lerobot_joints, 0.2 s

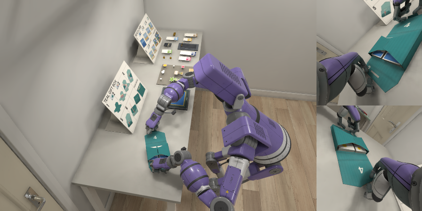R joints 94 45 -69 110 58 -57 9, 542 -66 2, 13 -1 -99, 61 79 7, 10, tips 16 29 106, 18 65 108, 6 43 74, -10 40 66. L joints 72 64 -54 133 30 -71 52, 484 206 -2, 13 8 -99, -97 21 -11, 10, tips 17 -29 106, 17 -65 108, 7 -43 74, -10 -40 66. Torso joints 315. Base. Camera 398 848 1163, 8 -70 -71, -100 -7 -4
{"right_j1.pos": 93.9, "right_j2.pos": 44.5, "right_j3.pos": -68.9, "right_j4.pos": 110.0, "right_j5.pos": 58.0, "right_j6.pos": -56.5, "right_j7.pos": 8.9, "right_grip.pos": 11, "right_thumb_x.pos": 16.4, "right_thumb_y.pos": 29.0, "right_thumb_z.pos": 106.3, "right_index_x.pos": 17.7, "right_index_y.pos": 64.9, "right_index_z.pos": 107.8, "right_middle_x.pos": 6.3, "right_middle_y.pos": 43.4, "right_middle_z.pos": 74.3, "right_ring_x.pos": -10.1, "right_ring_y.pos": 40.2, "right_ring_z.pos": 66.1, "left_j1.pos": 72.3, "left_j2.pos": 64.4, "left_j3.pos": -54.0, "left_j4.pos": 132.7, "left_j5.pos": 29.8, "left_j6.pos": -70.6, "left_j7.pos": 52.1, "left_grip.pos": 10, "left_thumb_x.pos": 17.3, "left_thumb_y.pos": -29.0, "left_thumb_z.pos": 106.2, "left_index_x.pos": 17.5, "left_index_y.pos": -64.6, "left_index_z.pos": 107.9, "left_middle_x.pos": 6.6, "left_middle_y.pos": -43.0, "left_middle_z.pos": 74.2, "left_ring_x.pos": -10.1, "left_ring_y.pos": -40.2, "left_ring_z.pos": 66.2, "t1.pos": 314.8, "forward.pos": 0.0, "left.pos": 0.0, "turn_left.pos": 0.0}

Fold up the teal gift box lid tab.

{"right_j1.pos": 94.5, "right_j2.pos": 43.3, "right_j3.pos": -69.3, "right_j4.pos": 109.6, "right_j5.pos": 58.1, "right_j6.pos": -58.3, "right_j7.pos": 9.6, "right_grip.pos": 11, "right_thumb_x.pos": 17.8, "right_thumb_y.pos": 29.4, "right_thumb_z.pos": 106.0, "right_index_x.pos": 17.6, "right_index_y.pos": 64.3, "right_index_z.pos": 107.8, "right_middle_x.pos": 6.3, "right_middle_y.pos": 43.3, "right_middle_z.pos": 74.4, "right_ring_x.pos": -10.2, "right_ring_y.pos": 40.2, "right_ring_z.pos": 66.2, "left_j1.pos": 72.2, "left_j2.pos": 64.3, "left_j3.pos": -54.1, "left_j4.pos": 132.7, "left_j5.pos": 29.5, "left_j6.pos": -70.6, "left_j7.pos": 52.2, "left_grip.pos": 11, "left_thumb_x.pos": 18.3, "left_thumb_y.pos": -28.8, "left_thumb_z.pos": 106.4, "left_index_x.pos": 17.3, "left_index_y.pos": -64.7, "left_index_z.pos": 108.0, "left_middle_x.pos": 6.6, "left_middle_y.pos": -43.0, "left_middle_z.pos": 74.3, "left_ring_x.pos": -10.1, "left_ring_y.pos": -40.3, "left_ring_z.pos": 66.5, "t1.pos": 314.8, "forward.pos": 0.1, "left.pos": -0.1, "turn_left.pos": 0.0}
